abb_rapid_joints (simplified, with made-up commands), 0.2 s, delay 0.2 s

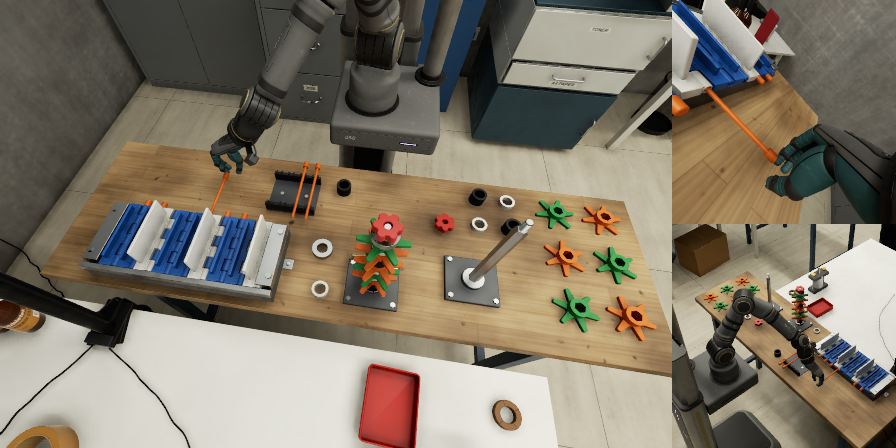R joints 9 23 -29 120 -48 26 98, 351 -310 43, -1 0 -100, -1 -100 0, 14, tips 13 26 105, 17 53 106, 3 53 105. Torso joints 494. Base. Camera 818 16 652, -50 -8 -86, -15 99 0
MoveAbsJ [9.3,23.3,-29.0,119.7,-48.3,26.2,97.7], v10, fine, tool0;
g_MoveTo 14.3;
Set_thumb [12.7,25.9,104.7];
Set_index [17.5,53.0,105.7];
Set_middle [3.2,52.6,105.4];
Set_torso [494.5];
Set_base [0.0,0.0,0.0];

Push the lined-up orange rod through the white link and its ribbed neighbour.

MoveAbsJ [11.3,32.9,-21.9,103.0,-39.1,33.6,92.5], v400, fine, tool0;
g_MoveTo 13.9;
Set_thumb [13.0,25.9,104.8];
Set_index [19.5,52.1,104.7];
Set_middle [3.3,53.2,104.9];
Set_base [0.1,0.0,0.0];
